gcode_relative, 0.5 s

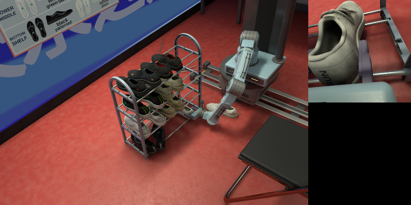R 475 -194 77, -6 -99 -10, -100 6 0, 72. Base. Camera 1738 741 1593, -51 -54 -67, -66 75 -10

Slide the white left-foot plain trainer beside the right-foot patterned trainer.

G91 G1 X5.8 Y-10.5 Z-1.2 A0.0 B0.0 C0.0 S52.2
